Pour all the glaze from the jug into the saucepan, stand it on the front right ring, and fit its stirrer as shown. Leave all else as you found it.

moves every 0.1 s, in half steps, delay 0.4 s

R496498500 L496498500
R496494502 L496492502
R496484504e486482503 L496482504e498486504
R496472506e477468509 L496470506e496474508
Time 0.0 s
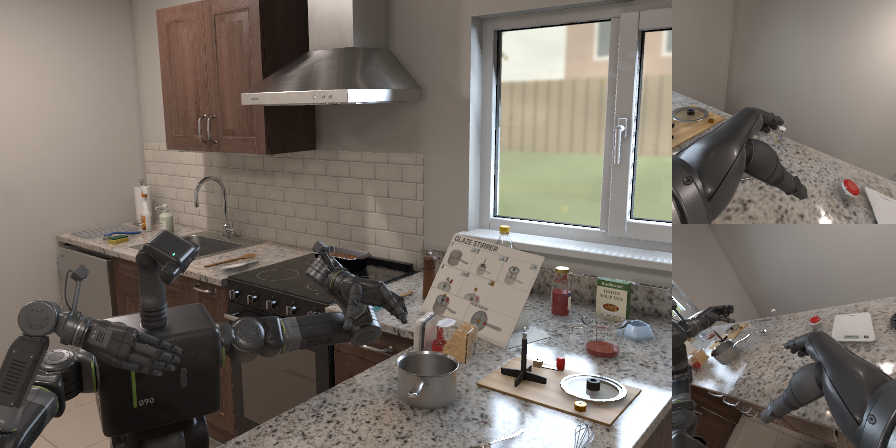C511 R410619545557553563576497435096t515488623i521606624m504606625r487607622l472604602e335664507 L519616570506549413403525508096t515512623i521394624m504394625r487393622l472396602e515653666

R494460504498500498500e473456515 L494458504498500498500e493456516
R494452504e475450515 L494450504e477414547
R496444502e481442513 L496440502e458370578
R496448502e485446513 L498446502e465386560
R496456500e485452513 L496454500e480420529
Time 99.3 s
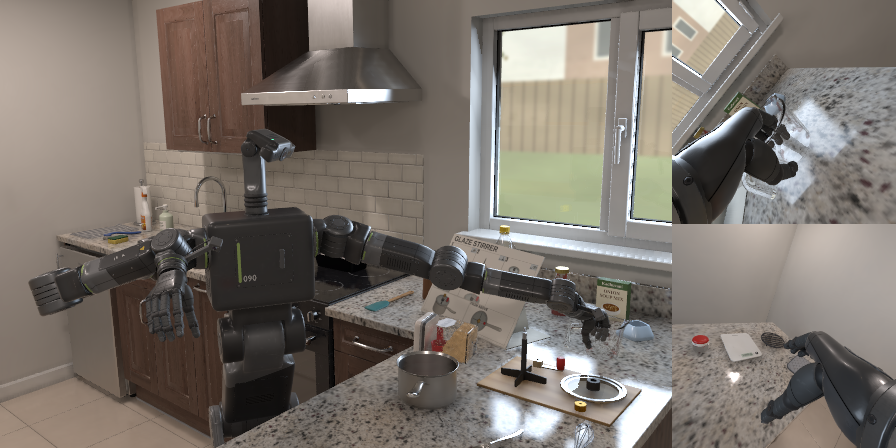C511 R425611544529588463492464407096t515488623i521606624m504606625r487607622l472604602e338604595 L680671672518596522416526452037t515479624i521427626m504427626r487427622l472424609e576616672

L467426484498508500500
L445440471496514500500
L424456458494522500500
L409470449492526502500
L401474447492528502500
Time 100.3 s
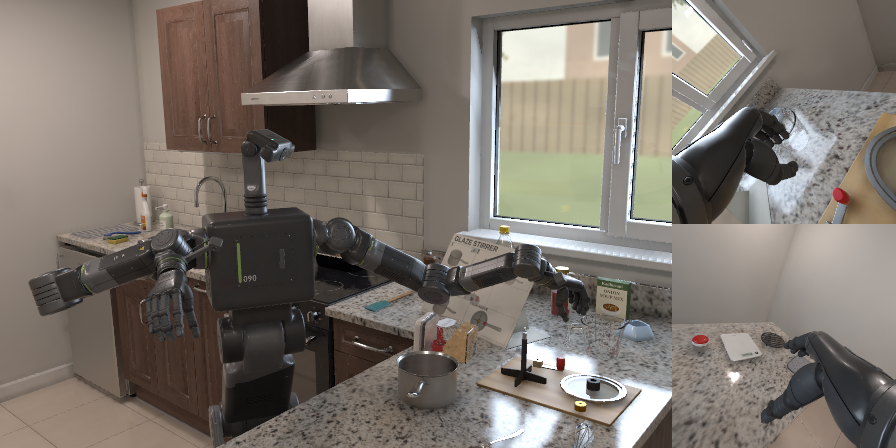C511 R425611544529588463492464407096t515488623i521606624m504606625r487607622l472604602e338604595 L657647658523597511408525470037t515479624i521427626m504427626r487427622l472424609e571635696

L403476443492528500500e488516507
L401478441490530501500e486520495
L401482441490530501500e487522489
L506502500500500500500
hold
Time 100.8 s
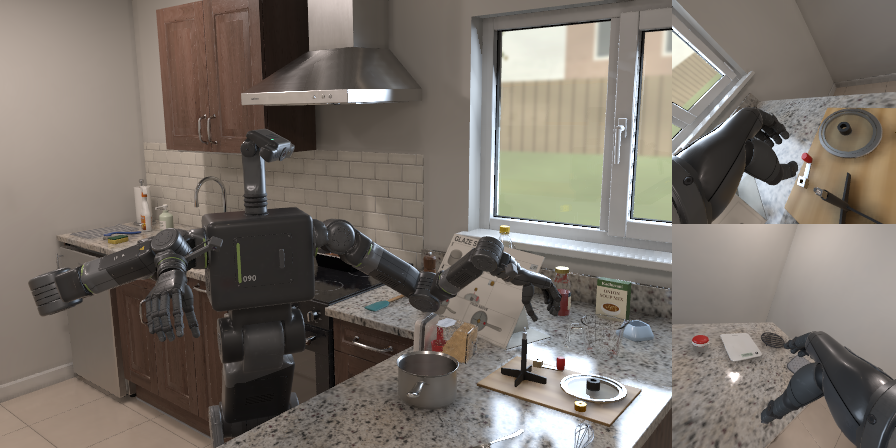C511 R425611544529588463492464407096t515488623i521606624m504606625r487607622l472604602e338604595 L632641643524597498403524492037t515479624i521427626m504427626r487427622l472424609e565642701

hold
hold
hold
L504502500500500500500
Le504492508
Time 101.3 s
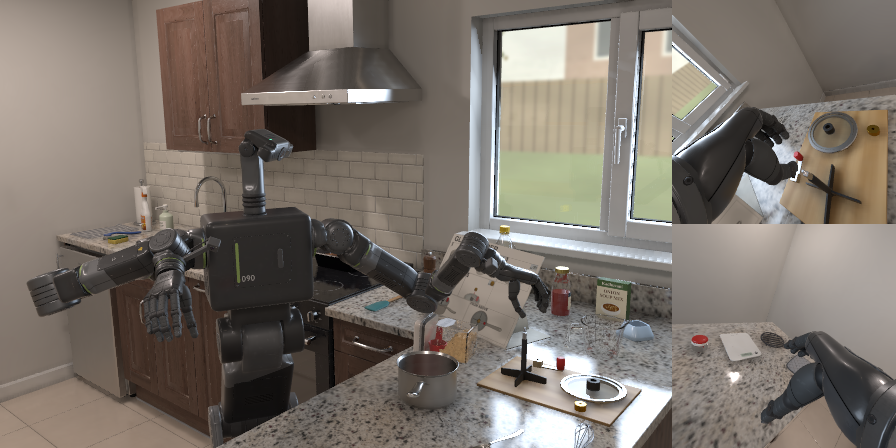C511 R424611544529588463491464407096t515488623i521606624m504606625r487607622l472604602e338604595 L625637639527596494404527498037t515479624i521427626m504427626r487427622l472424609e564644701

Le507486514
Le509482517
hold
hold
hold
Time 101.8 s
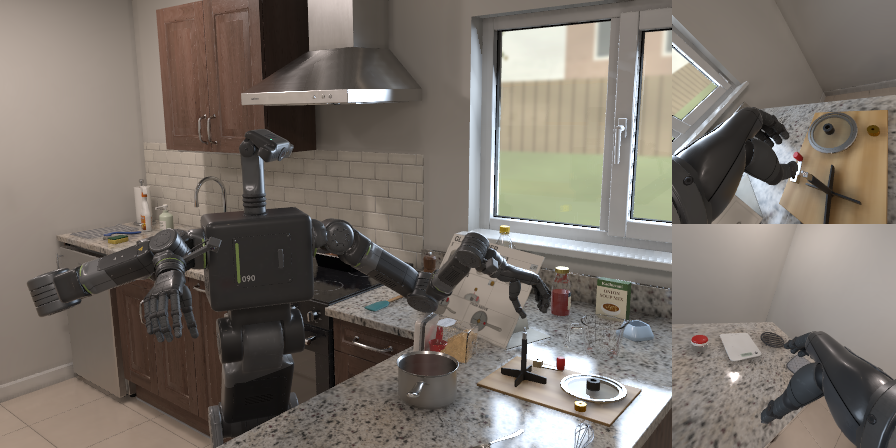C511 R424611544529588463491464407096t515488623i521606624m504606625r487607622l472604602e338604595 L625638639527596495404527499037t515479624i521427626m504427626r487427622l472424609e565643702

hold
hold
hold
hold
hold
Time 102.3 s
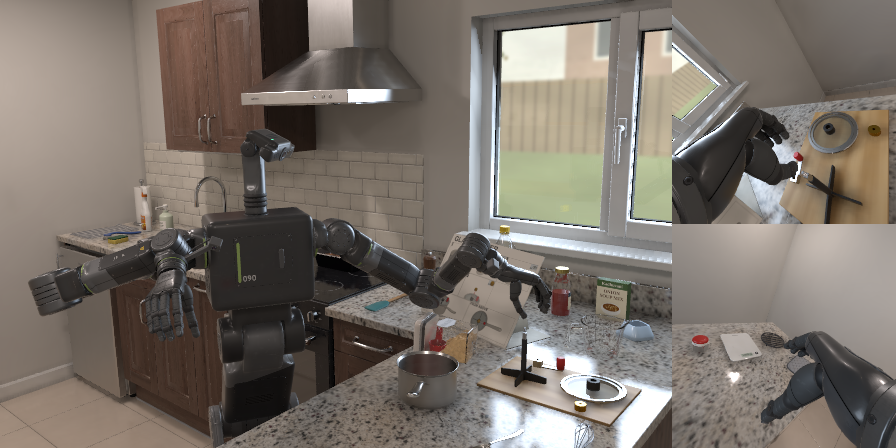C511 R425611544529588463492464407096t515488623i521606624m504606625r487607622l472604602e338604595 L626638639527596494404526498037t515479624i521427626m504427626r487427622l472424609e566641704

hold
hold
hold
hold
hold
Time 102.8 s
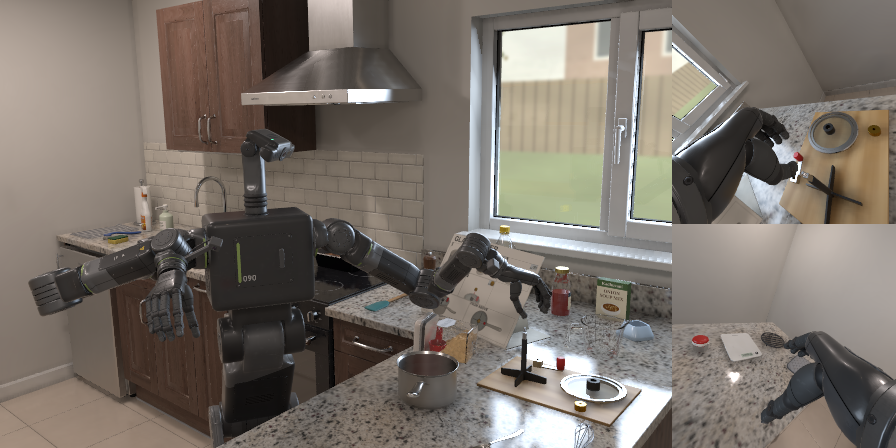C511 R425611544529588463492464407096t515488623i521606624m504606625r487607622l472604602e338604595 L626638639527596494404526498037t515479624i521427626m504427626r487427622l472424609e566641704

hold
hold
hold
hold
hold
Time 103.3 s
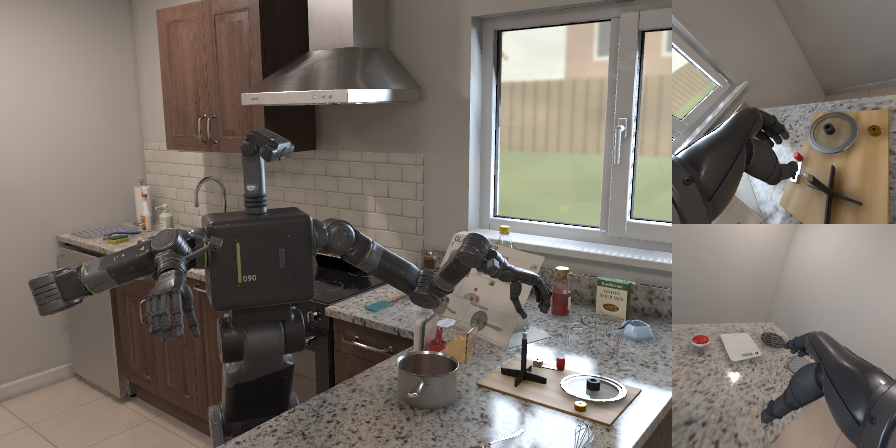C511 R425611544529588463492464407096t515488623i521606624m504606625r487607622l472604602e338604595 L626638639527596494404526498037t515479624i521427626m504427626r487427622l472424609e566641704

hold
hold
hold
hold
hold
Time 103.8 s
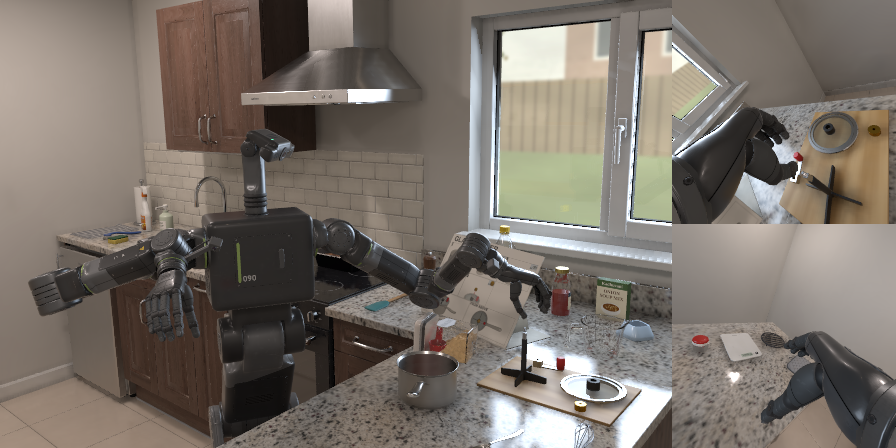C511 R425611544529588463492464407096t515488623i521606624m504606625r487607622l472604602e338604595 L626638639527596494404526498037t515479624i521427626m504427626r487427622l472424609e566641704

hold
hold
hold
hold
hold
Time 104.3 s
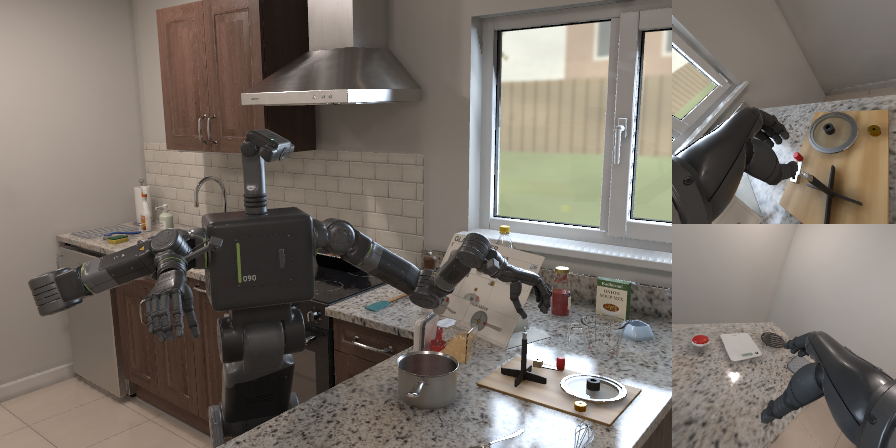C511 R425611544529588463492464407096t515488623i521606624m504606625r487607622l472604602e338604595 L626638639527596494404526498037t515479624i521427626m504427626r487427622l472424609e566641704

hold
hold
hold
hold
hold
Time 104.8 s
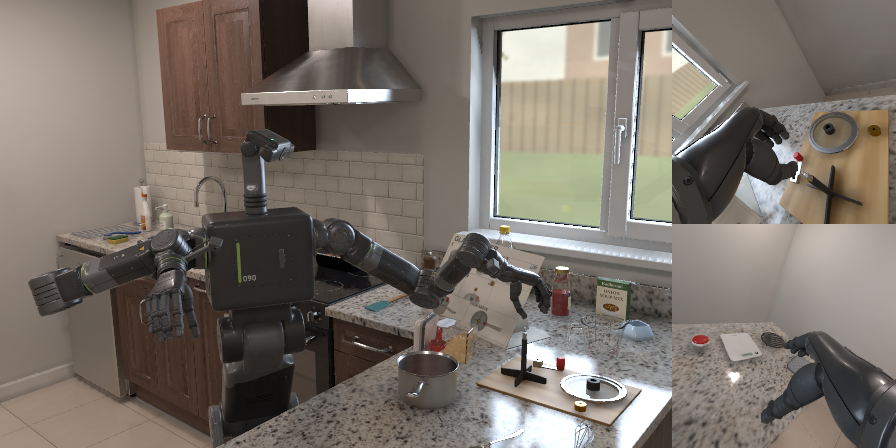C511 R425611544529588463492464407096t515488623i521606624m504606625r487607622l472604602e338604595 L626638639527596494404526498037t515479624i521427626m504427626r487427622l472424609e566641704

hold
hold
hold
hold
hold
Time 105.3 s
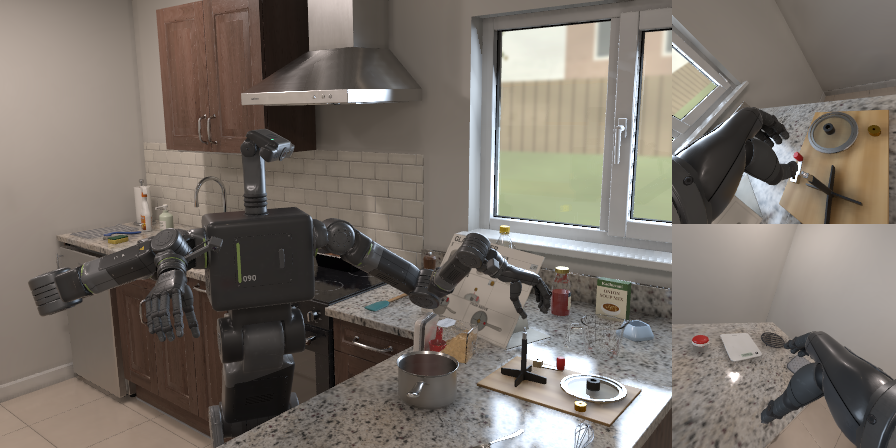C511 R425611544529588463492464407096t515488623i521606624m504606625r487607622l472604602e338604595 L626638639527596494404526498037t515479624i521427626m504427626r487427622l472424609e566641704

hold
hold
hold
hold
hold
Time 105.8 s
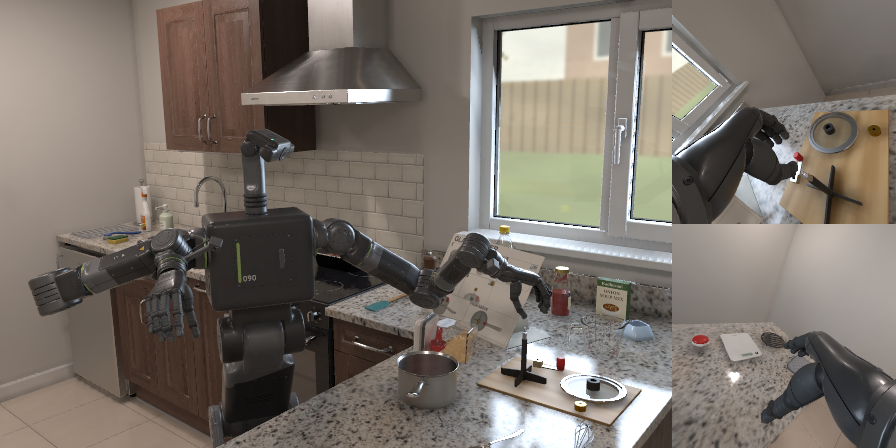C511 R425611544529588463492464407096t515488623i521606624m504606625r487607622l472604602e338604595 L626638639527596494404526498037t515479624i521427626m504427626r487427622l472424609e566641704

hold
hold
hold
hold
hold
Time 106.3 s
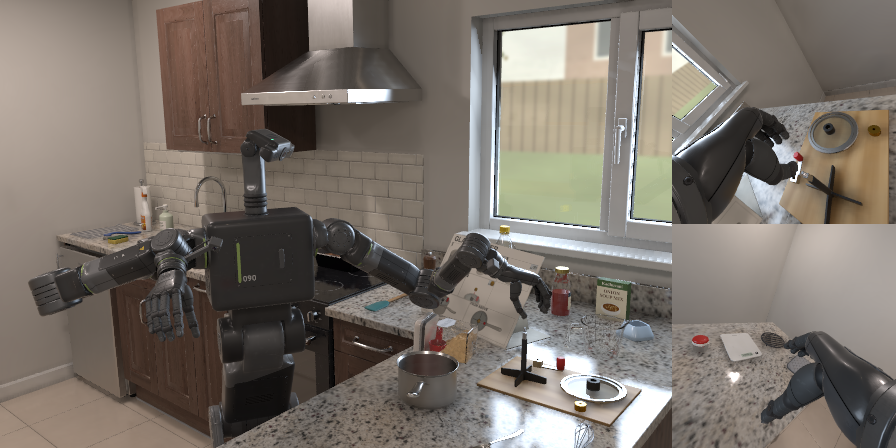C511 R425611544529588463492464407096t515488623i521606624m504606625r487607622l472604602e338604595 L626638639527596494404526498037t515479624i521427626m504427626r487427622l472424609e566641704

hold
hold
hold
hold
hold
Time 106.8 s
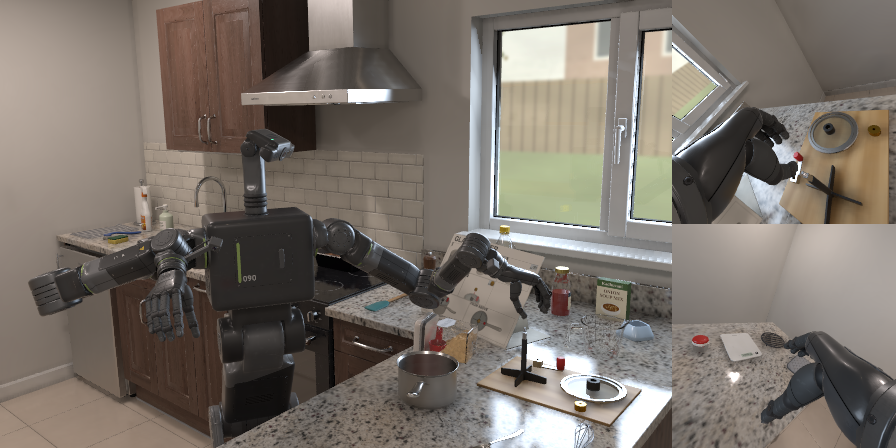C511 R425611544529588463492464407096t515488623i521606624m504606625r487607622l472604602e338604595 L626638639527596494404526498037t515479624i521427626m504427626r487427622l472424609e566641704

hold
hold
hold
hold
Le507484514
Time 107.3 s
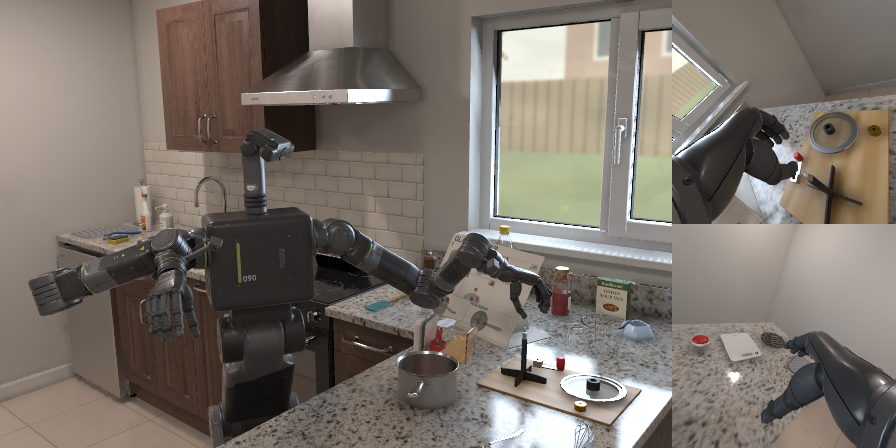C511 R425611544529588463492464407096t515488623i521606624m504606625r487607622l472604602e338604595 L626638639527596494404526498037t515479624i521427626m504427626r487427622l472424609e566641704

Le516462531
Le522446541
Le522440541
Le520436537
R498498500 Le516440531
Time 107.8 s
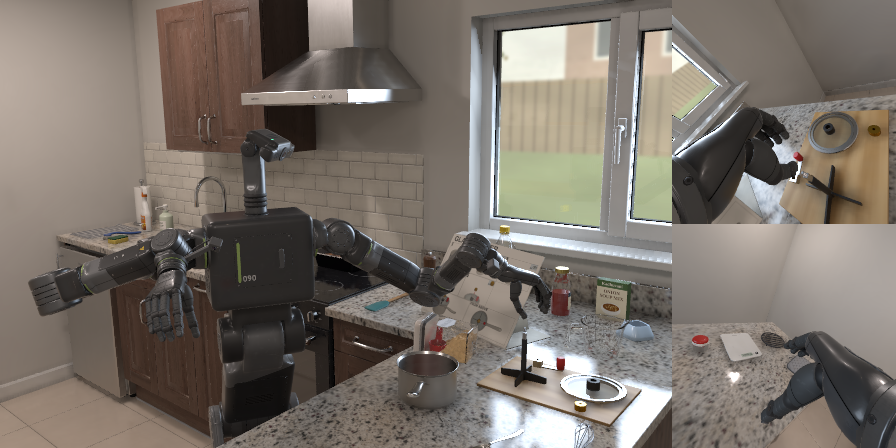C511 R425611544529588463492464407096t515488623i521606624m504606625r487607622l472604602e338604595 L626638639527596494404527498037t515479624i521427626m504427626r487427622l472424609e566640705

hold
hold
hold
hold
hold
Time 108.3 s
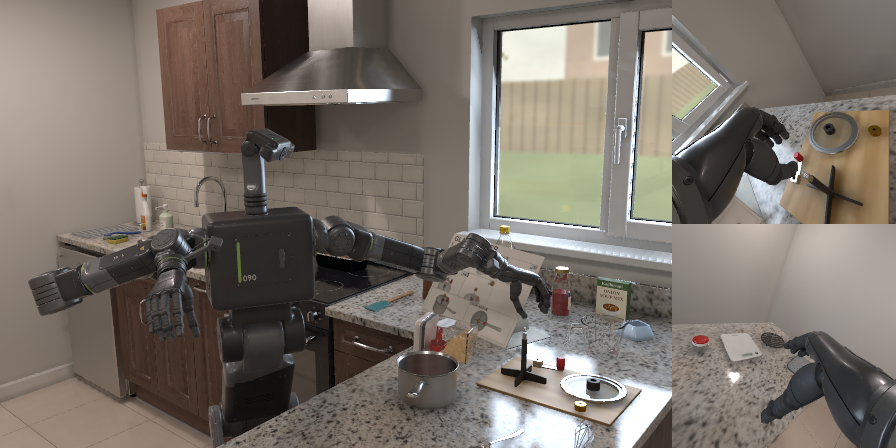C511 R425611544529588463492464407096t515488623i521606624m504606625r487607622l472604602e338604595 L626638639527596495404527498037t515479624i521427626m504427626r487427622l472424609e571625714

hold
hold
hold
hold
hold
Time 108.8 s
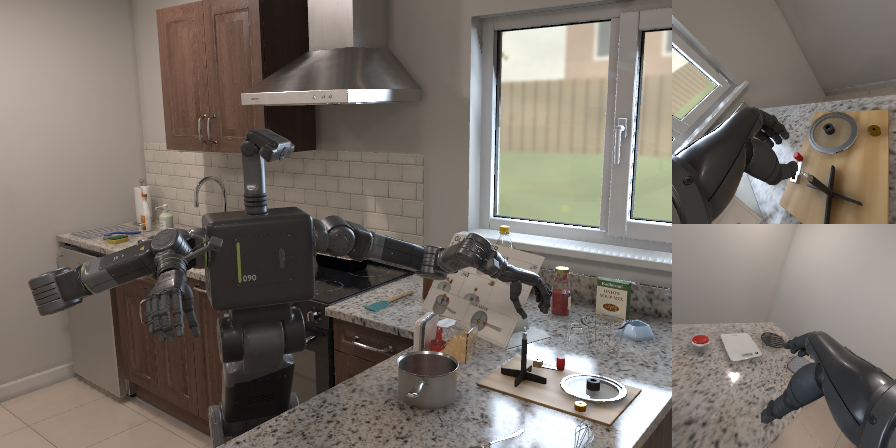C511 R425611544529588463492464407096t515488623i521606624m504606625r487607622l472604602e338604595 L626638639527596494404526498037t515479624i521427626m504427626r487427622l472424609e572624715

hold
hold
hold
hold
L494498494500504500500
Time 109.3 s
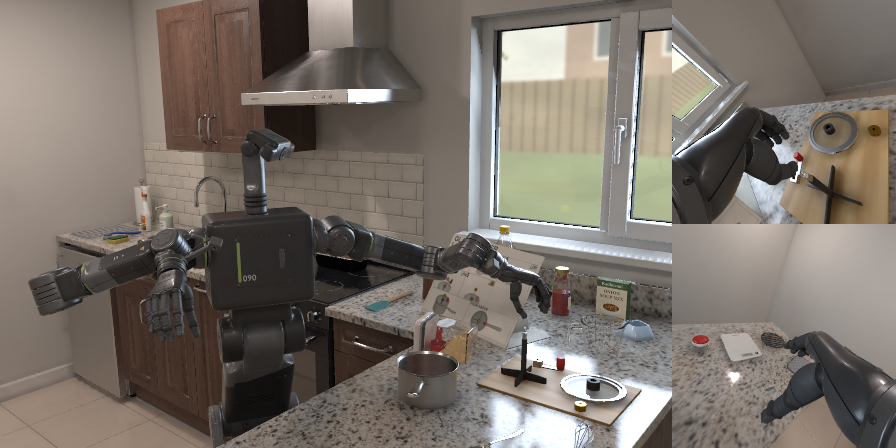C511 R425611544529588463492464407096t515488623i521606624m504606625r487607622l472604602e338604595 L626638639527596494404526498037t515479624i521427626m504427626r487427622l472424609e572624715

L487498481502512502500
L474498463504522504500
L461496446508534506500
L447496433510544507500e513480483
L434494422510556507500e511484479
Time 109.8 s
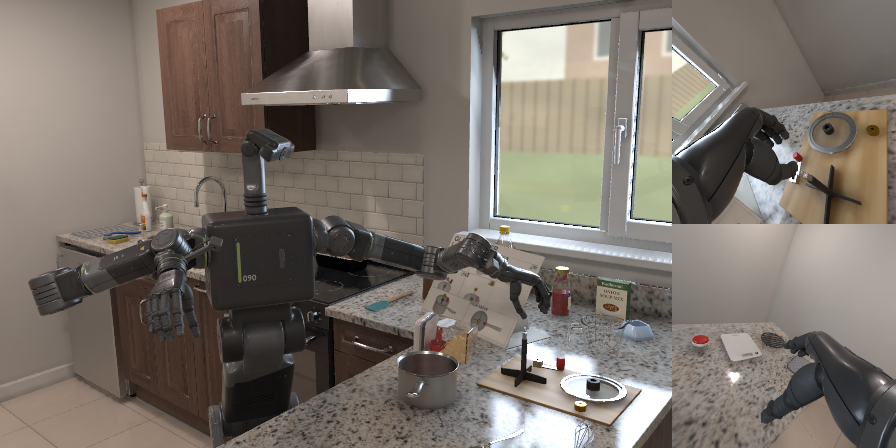C511 R425611544529588463492464407096t515488623i521606624m504606625r487607622l472604602e338604595 L625638639526596494404526500037t515479624i521427626m504427626r487427622l472424609e572624715

L418494416510564507500e511482477
L404490415510572507500
L396488422512576507500e513472479
L387486432510582505500e513462485
L383484442508582502500e513458489
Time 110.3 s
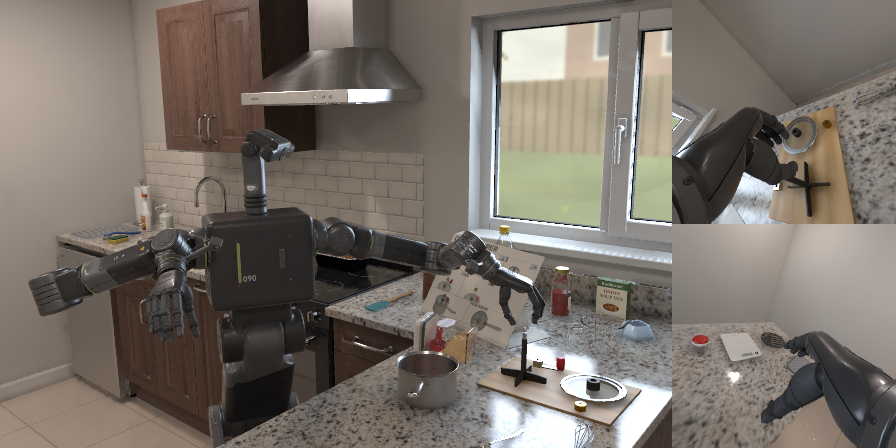C511 R425611544529588463492464407096t515488623i521606624m504606625r487607622l472604602e339604595 L613638623519598493409520537037t515479624i521427626m504427626r487427622l472424609e574620711

L380484456504580502500e509462490
L383482470502578504500e506458496
L387482482498576504500e506452508
L396482492494568504500e503456510
L406480503490560505500e501462516
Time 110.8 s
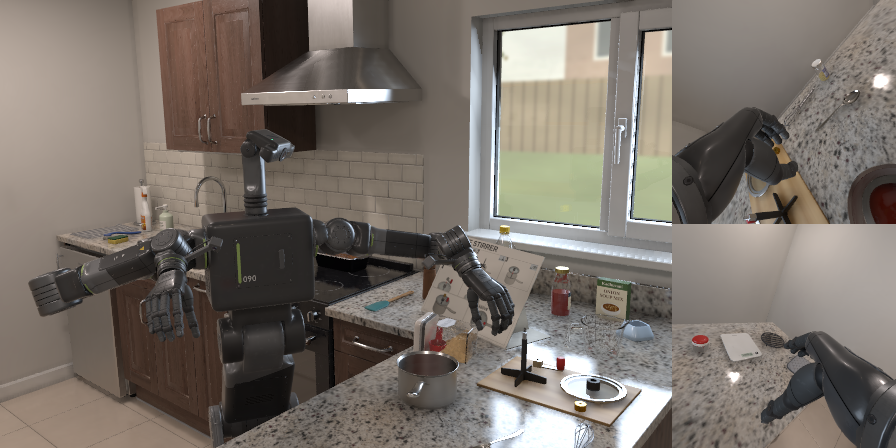C511 R425611544529588463492464407096t515488623i521606624m504606625r487607622l472604602e339604595 L585635605511599493453511588037t515479624i521427626m504427626r487427622l472424609e578611706

L415476508488554507500e501464518
L429478510485544509500e499470520
L439476511485538509500e495476522
L449476511483530509500e495478522
L459478510485524509500e495482520
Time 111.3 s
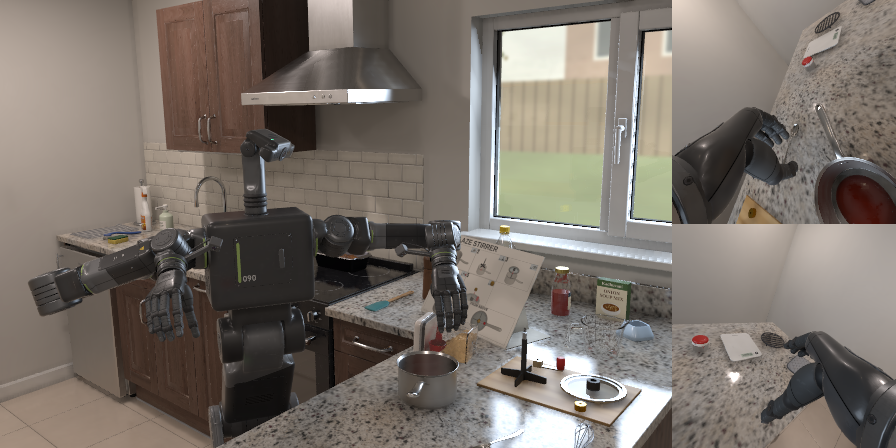C511 R425611544529588463492464407096t515488623i521606624m504606625r487607622l472604602e339604595 L559631602502599486511514598037t515479624i521427626m504427626r487427622l472424609e579601707

L466482508486518507500e497486518
L476484507488512505500e497488514
L484486505492508506500e497492512
L490490501494504504500e500496506
Re500500502 L494496502498502502500e500504502
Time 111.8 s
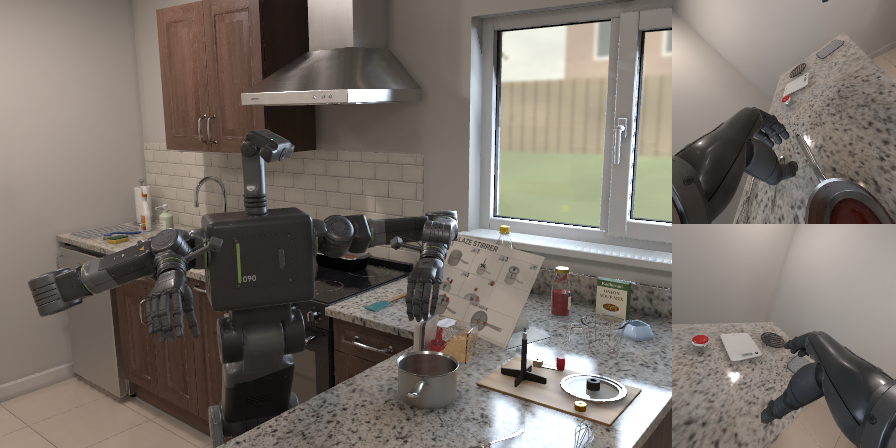C511 R425611544529588463492464407096t515488623i521606624m504606625r487607622l472604602e339604595 L545625604490596474537528589037t515479624i521427626m504427626r487427622l472424609e578595712

hold
L498498500
hold
hold
hold
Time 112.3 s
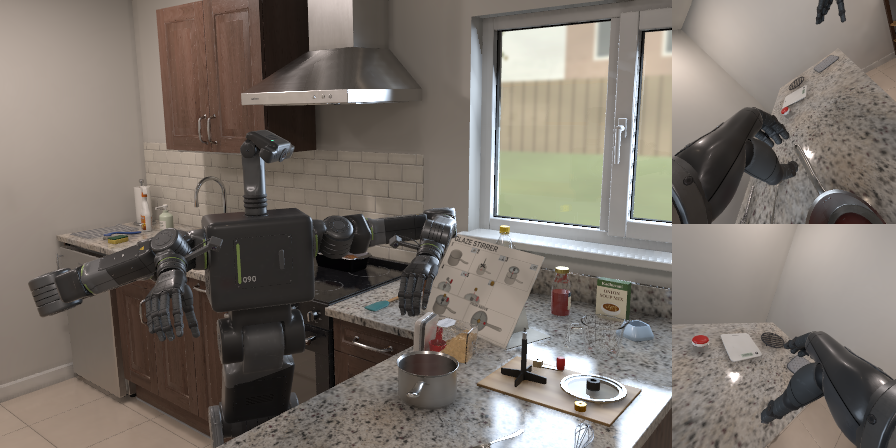C511 R425611544529588463492464407096t515488623i521606624m504606625r487607622l472604602e339604595 L542623605486594469540534585037t515479624i521427626m504427626r487427622l472424609e577594715

hold
L500500498
hold
L500500498
hold
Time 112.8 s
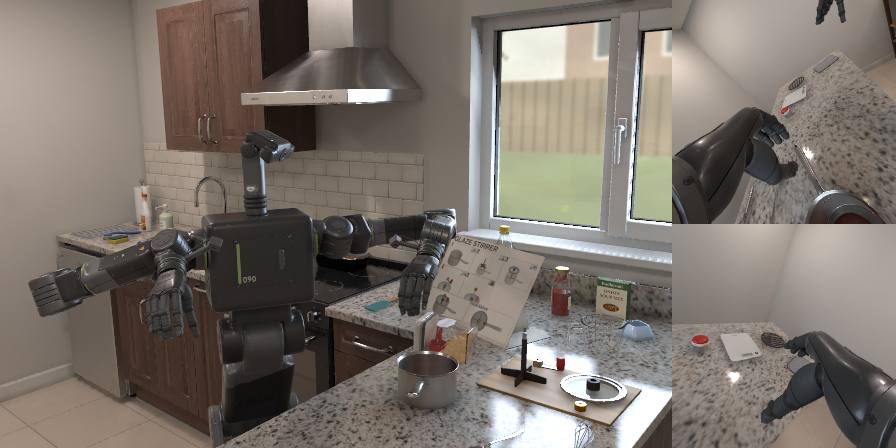C511 R425611544529588463492464407096t515488623i521606624m504606625r487607622l472604602e339604595 L542623605485594469540534585037t515479624i521427626m504427626r487427622l472424609e577594714

hold
hold
hold
hold
hold
